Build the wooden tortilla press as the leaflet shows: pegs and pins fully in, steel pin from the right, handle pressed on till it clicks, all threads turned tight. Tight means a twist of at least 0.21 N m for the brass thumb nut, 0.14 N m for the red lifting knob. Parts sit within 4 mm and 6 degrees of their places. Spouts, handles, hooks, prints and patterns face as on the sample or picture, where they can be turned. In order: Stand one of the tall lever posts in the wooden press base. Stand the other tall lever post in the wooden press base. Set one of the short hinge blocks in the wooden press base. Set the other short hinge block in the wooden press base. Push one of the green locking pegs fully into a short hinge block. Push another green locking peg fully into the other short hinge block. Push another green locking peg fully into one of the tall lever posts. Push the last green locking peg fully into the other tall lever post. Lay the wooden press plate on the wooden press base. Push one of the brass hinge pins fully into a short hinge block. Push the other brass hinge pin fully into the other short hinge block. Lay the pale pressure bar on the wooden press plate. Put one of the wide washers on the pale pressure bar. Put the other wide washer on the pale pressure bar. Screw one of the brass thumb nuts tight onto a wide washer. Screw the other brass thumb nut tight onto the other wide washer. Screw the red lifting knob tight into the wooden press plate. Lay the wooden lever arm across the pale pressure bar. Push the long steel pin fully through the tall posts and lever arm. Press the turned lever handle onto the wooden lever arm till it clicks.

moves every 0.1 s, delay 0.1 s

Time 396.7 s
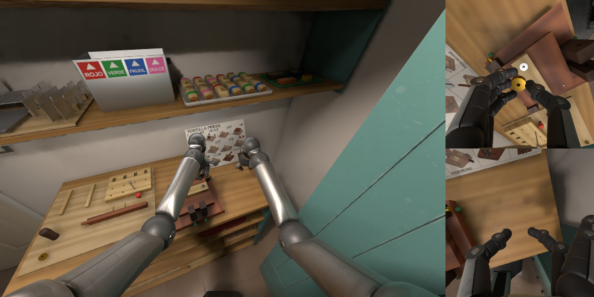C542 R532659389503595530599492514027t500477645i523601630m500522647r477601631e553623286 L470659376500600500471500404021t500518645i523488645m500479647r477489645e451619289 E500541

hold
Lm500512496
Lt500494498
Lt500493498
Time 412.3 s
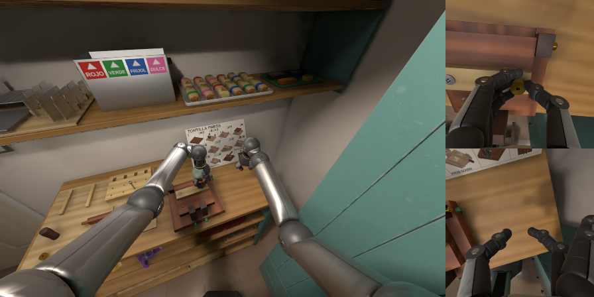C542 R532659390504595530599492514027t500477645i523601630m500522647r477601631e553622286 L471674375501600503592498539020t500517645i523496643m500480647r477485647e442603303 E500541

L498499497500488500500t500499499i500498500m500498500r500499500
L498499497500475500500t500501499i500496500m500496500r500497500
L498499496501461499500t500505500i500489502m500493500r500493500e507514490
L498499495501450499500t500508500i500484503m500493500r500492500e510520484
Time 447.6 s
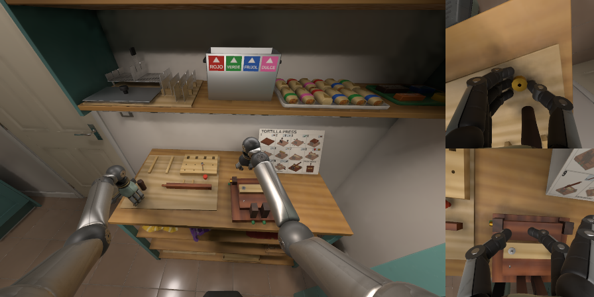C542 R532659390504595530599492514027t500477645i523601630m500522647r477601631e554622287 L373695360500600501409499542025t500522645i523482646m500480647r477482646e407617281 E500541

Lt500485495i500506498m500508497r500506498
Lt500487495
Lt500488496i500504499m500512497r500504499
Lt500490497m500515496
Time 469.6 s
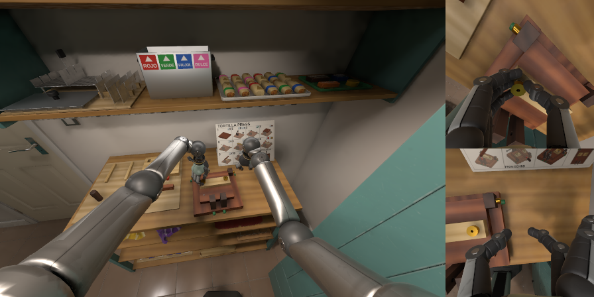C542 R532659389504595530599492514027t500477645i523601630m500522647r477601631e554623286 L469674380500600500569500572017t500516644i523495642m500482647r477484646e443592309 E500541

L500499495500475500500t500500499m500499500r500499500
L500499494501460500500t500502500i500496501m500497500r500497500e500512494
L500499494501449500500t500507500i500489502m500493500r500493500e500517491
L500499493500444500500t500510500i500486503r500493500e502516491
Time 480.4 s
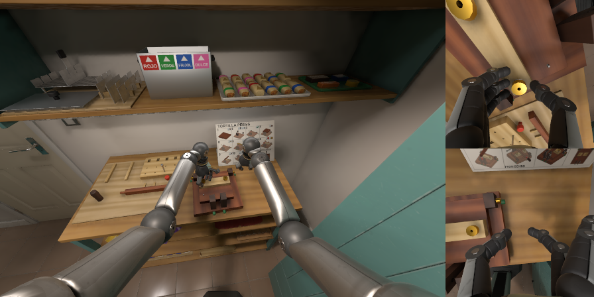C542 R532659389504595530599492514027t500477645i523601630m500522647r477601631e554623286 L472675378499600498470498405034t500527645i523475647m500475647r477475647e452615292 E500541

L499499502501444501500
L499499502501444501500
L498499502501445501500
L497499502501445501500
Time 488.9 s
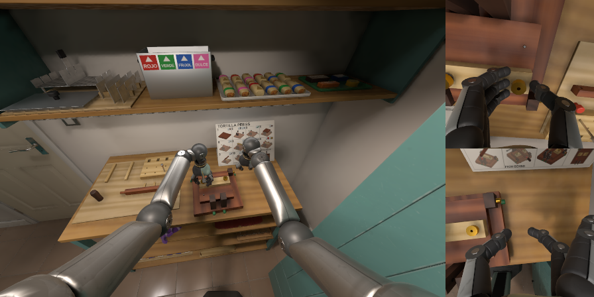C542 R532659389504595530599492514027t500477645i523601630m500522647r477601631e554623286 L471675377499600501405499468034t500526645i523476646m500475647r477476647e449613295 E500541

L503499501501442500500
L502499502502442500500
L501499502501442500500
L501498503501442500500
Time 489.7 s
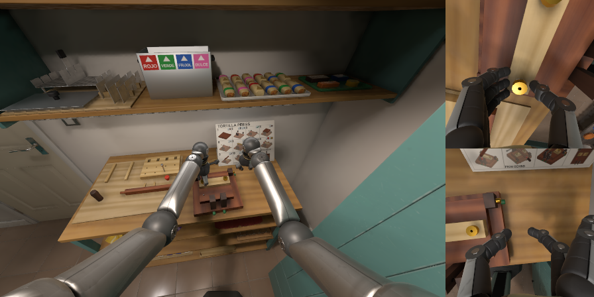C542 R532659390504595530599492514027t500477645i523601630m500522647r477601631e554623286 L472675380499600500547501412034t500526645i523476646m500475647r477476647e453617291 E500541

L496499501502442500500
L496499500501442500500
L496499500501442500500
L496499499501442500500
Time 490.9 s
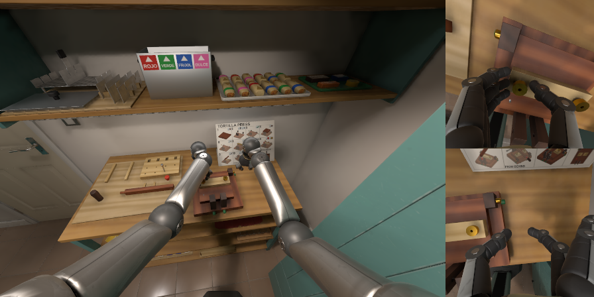C542 R532659389504595530599492514027t500477645i523601630m500522647r477601631e554623286 L470675381499600501591501542032t500525645i523476646m500476647r477476647e458612294 E500541

Lt500489500i500510500m500511500r500511500
Lt500496499i500501500m500502499r500501499
L500499498500503500500t500488494i500503498m500508496r500505497
L502499499500514500500t500478487i500509495m500514493r500511494
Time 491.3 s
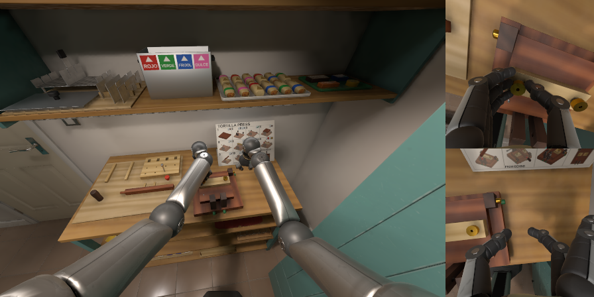C542 R532659390504595530599492514027t500477645i523601630m500522647r477601631e554623286 L470675382499600501591501541020t500518645i523483646m500480647r477482647e458611295 E500541

L502498499500525500500t500470481i500515493m500519492r500517493
L502497498500531500500t500473483i500511495
L502497498500532500500t500472484i500508497m500523491r500518493
L501497498500531499500
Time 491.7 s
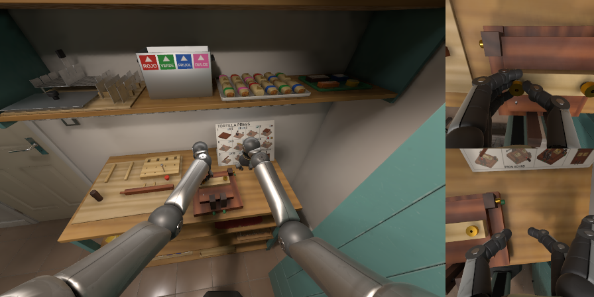C542 R532659389504595530599492514027t500477645i523601630m500522647r477601631e553623286 L471675381498600501600502505015t500513642i523496640m500480646r477484645e457613293 E500541

L501497497500530499500t500474485i500502500r500519493
L501497497500530499500
L501497497500530499500
L500497497500530500500
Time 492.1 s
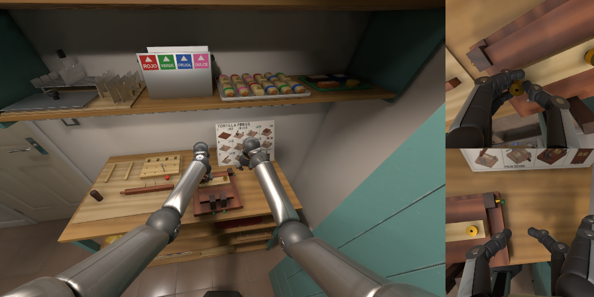C542 R532659389504595530599492514027t500477645i523601630m500522647r477601631e554623286 L472675381499600501592501461015t500513642i523499640m500480646r477484646e455615292 E500541

L500498497500530500500
L500498497499530499500
L500497497499530499500
L500498497500529500500
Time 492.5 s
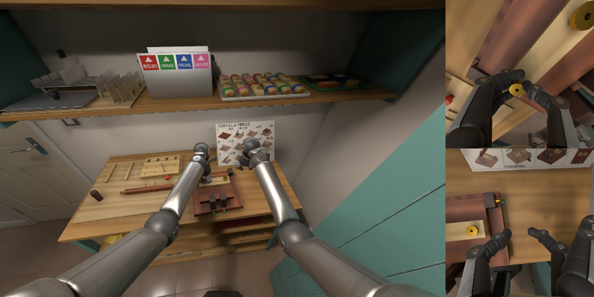C542 R532659389504595530599492514027t500477645i523601630m500522647r477601631e554623286 L473675380499600501565501424015t500513642i523499640m500480646r477484646e454617291 E500541

L499498497500530500500
L499498497499530499500
L499498498499530499500
L499498498499530500500
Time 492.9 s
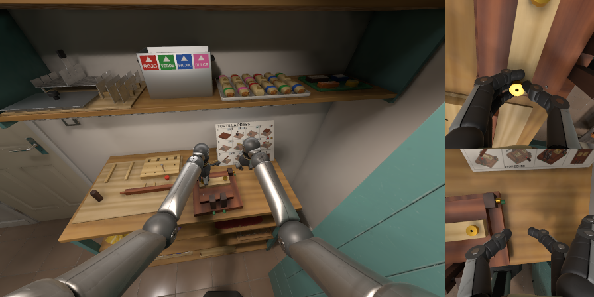C542 R532659390504595530599492514027t500477645i523601630m500522647r477601631e554623286 L473676379499600501527501404015t500513642i523499640m500480646r477484646e453618290 E500541

L499498497500530500500
L499498498499530499500
L498498498499530499500
L498498498499530500500
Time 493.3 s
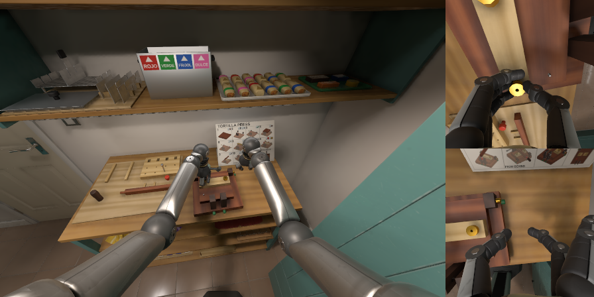C542 R532659390504595530599492514027t500477645i523601630m500522647r477601631e554623287 L472676378499600501482501402015t500513643i523499640m500481646r477484646e452618289 E500541

L498498498499530500500e496493509
L498498498499530500500
L498498498499530500500
L498497498499530500500
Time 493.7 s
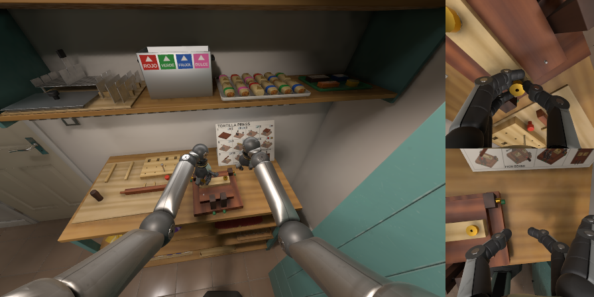C542 R532659390504595530599492514027t500477645i523601630m500522647r477601631e554622287 L472675377499600501441500419015t500513643i523499640m500480646r477485646e451617291 E500541

L498497499499530500500
L498498499499530500500
L498497499499529500500
L499497499499522500500
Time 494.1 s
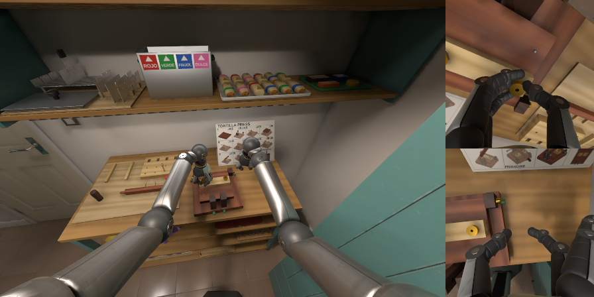C542 R532659390504595530599492514027t500477645i523601630m500522647r477601631e554622287 L471675377499600501412499453015t500513643i523499640m500480646r477485646e450616292 E500541

L499498499500514500500
L500498499500511500500
L500497499499510500500
L500499498500498500500
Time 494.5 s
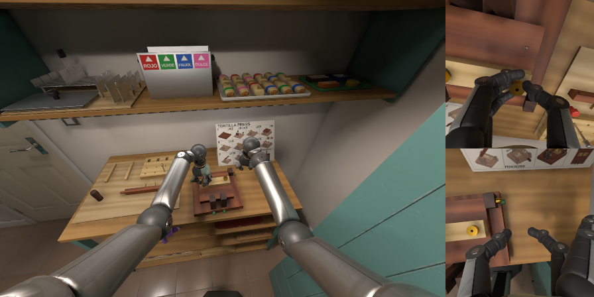C542 R532659390504595530599492514027t500477645i523601630m500522647r477601631e554623286 L470675377499600501404500473016t500513642i523499640m500480646r477485646e449614294 E500541

hold
Lt500474485m500525490
hold
hold
L500499498500503500500
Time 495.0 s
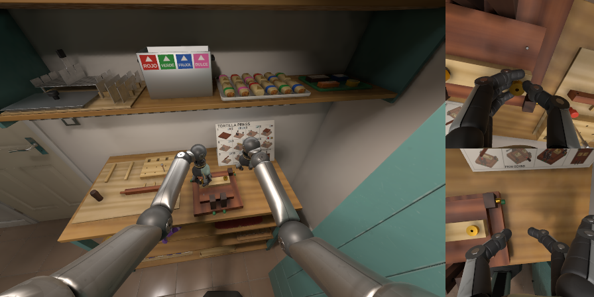C542 R532659389504595530599492514027t500477645i523601630m500522647r477601631e554623286 L470675377500600502405500470016t500513642i523499640m500480646r477485646e449615293 E500541

L499499498500505500500
L499499498500506501500
L499499498500506501500
hold
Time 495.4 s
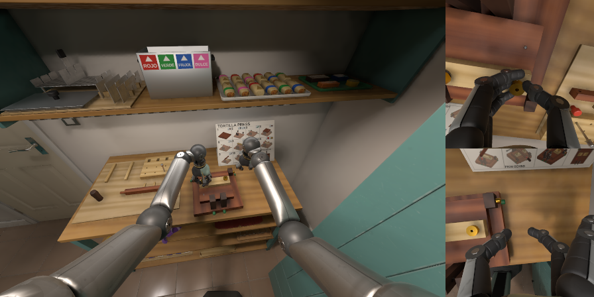C542 R532659389504595530599492514027t500477645i523601630m500522647r477601631e554623286 L470675377499600502403500475016t500513642i523499640m500480646r477485646e449615294 E500541

hold
Lt500480490m500519493r500513495
Lt500493497m500507498r500505498
Lt500501500m500500501r500499500
Li500499500m500499500
L501499498i500498500
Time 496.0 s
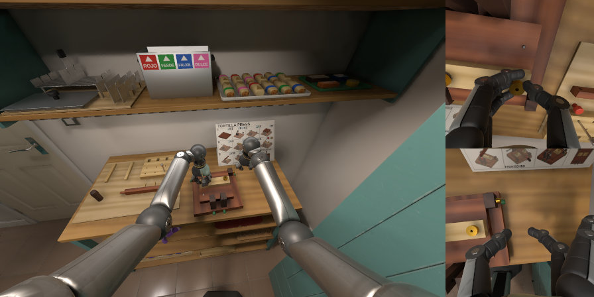C542 R532659389504595530599492514027t500477645i523601630m500522647r477601631e554623286 L470675377499600502403500477018t500514643i523499640m500479647r477484646e448614294 E500541

Lt500500499m500500499r500499499
L501499498500501500500t500502500i500497501m500499500r500498500
Lr500497500
Lt500501500m500499500
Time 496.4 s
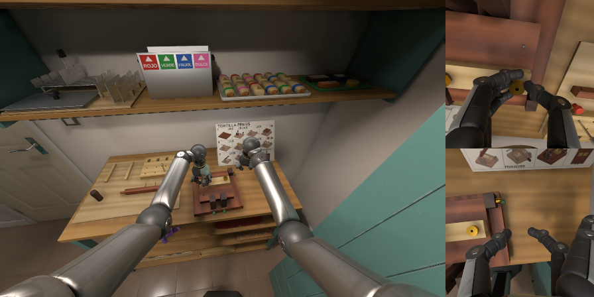C542 R532659389504595530599492514027t500477645i523601630m500522647r477601631e554623286 L470675377499600502402500478022t500516643i523497640m500477647r477482645e448614294 E500541

Li500499500
Lm500501500
Lm500502500r500501500
L501498499t500501500i500499500m500501500r500499500
L501494499t500506501i500488503m500498500r500496500
L501489498499500501500t500508502i500485505r500495501
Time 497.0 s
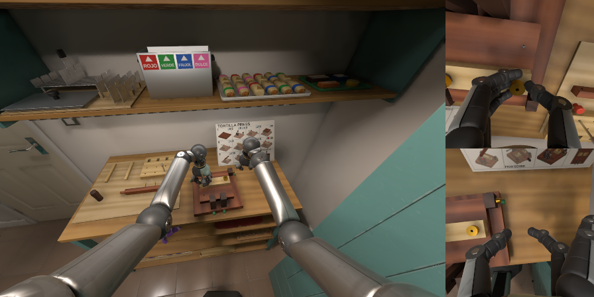C542 R532659389504595530599492514027t500477645i523601630m500522647r477601631e554623286 L470675377499600502402500478022t500517643i523495640m500477647r477481646e448614294 E500541

L500479498493497509500t500508502i500485505
L498469498487494517500t500504501m500500499r500499501
L486465498486498517500t500505501i500491502m500497500r500496501
L475469496487504511500t500505500i500493501m500496500r500496500
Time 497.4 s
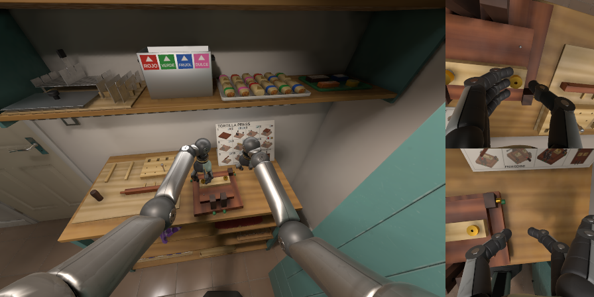C542 R532659390504595530599492514027t500477645i523601630m500522647r477601631e554623287 L470667377487599492404485475032t500525645i523479646m500476647r477476647e453607300 E500541

L471480495491509502500
L472490495496511495500m500498500
L474497495498511493500
L475497496498511493500i500499500
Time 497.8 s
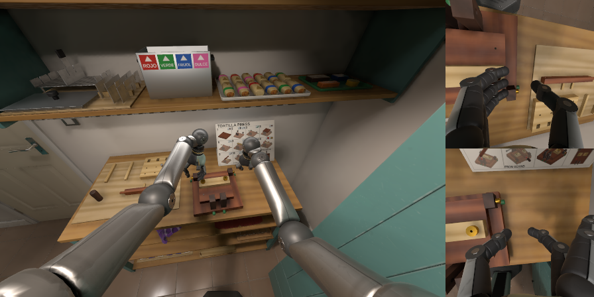C542 R532659389504595530599492514027t500477645i523601630m500522647r477601631e554623286 L458659375480596481403477488040t500529645i523473646m500472647r477473647e451601303 E500541

L474497497498511493500e488516490
L464498495502511491500e485531479
L452499493506511490500e482528479
L443499493510509490500
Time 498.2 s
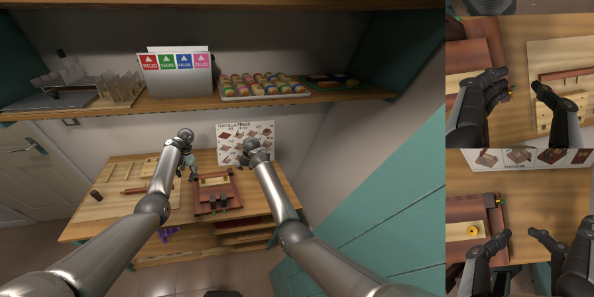C542 R532659389504595530599492514027t500477645i523601630m500522647r477601631e553623286 L446658374488598483401489504040t500530645i523472646m500472647r477472647e446610298 E500541

L439500494514506491500
L443503495511506494500
L448506495504508498500
L462508496500508500500
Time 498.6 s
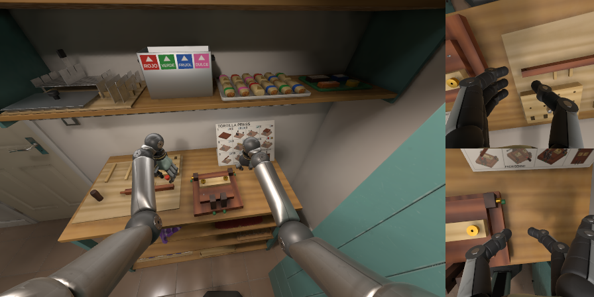C542 R532659390504595530599492514027t500477645i523601630m500522647r477601631e554623287 L421659373500600500401500514040t500530645i523472646m500472647r477472647e440618291 E500541

L477508497500506500500
L490505498
L498501498
L501499498500500501500
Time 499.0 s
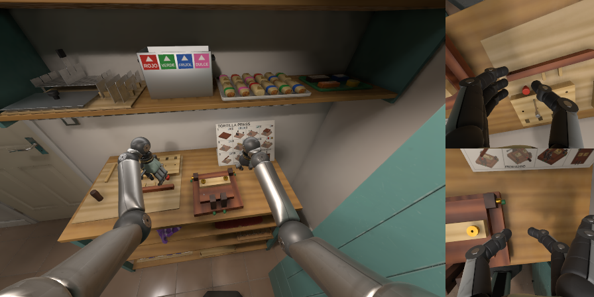C542 R532659389504595530599492514027t500477645i523601630m500522647r477601631e554622286 L410663371501600500403501523040t500530645i523472646m500472647r477472647e433617291 E500541

hold
hold
B505501499
B515502498
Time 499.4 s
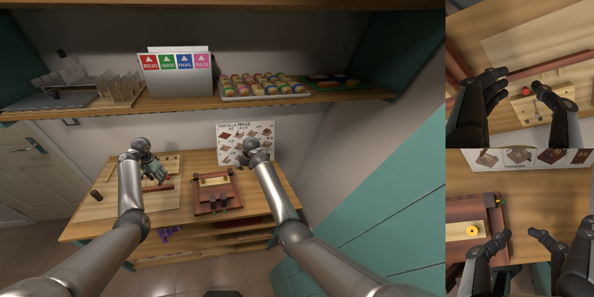C542 R532659390504595530599492514027t500477645i523601630m500522647r477601631e554623286 L409663372500600500403500523040t500530645i523472646m500472647r477472647e432617291 E500541

B527504496
B536506495
B541507494
B540506494
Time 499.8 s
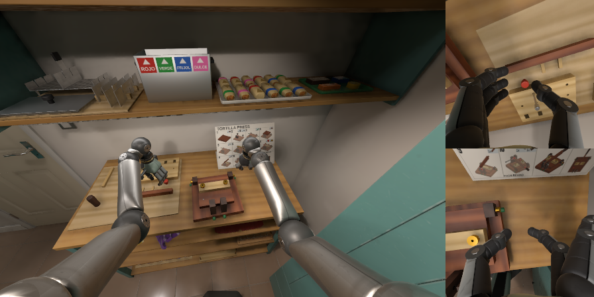C542 R532659391504595530599492514027t500477645i523601630m500522647r477601631e553622289 L409662373500600500403500523040t500530645i523472646m500472647r477472647e431617293 E500541

B534505495
B524504497
B511502498
hold
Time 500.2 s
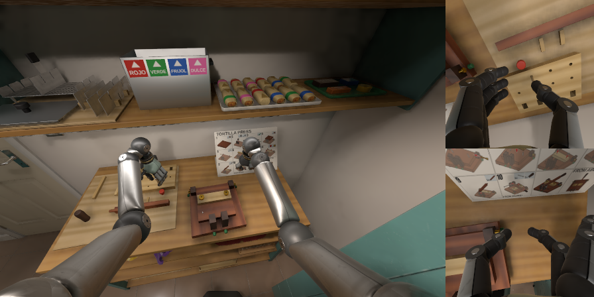C542 R532659388504595529599492514027t500477645i523601630m500522647r477601631e554623283 L410663370500600499403500523040t500530645i523472646m500472647r477472647e433617288 E500541

hold
hold
hold
hold
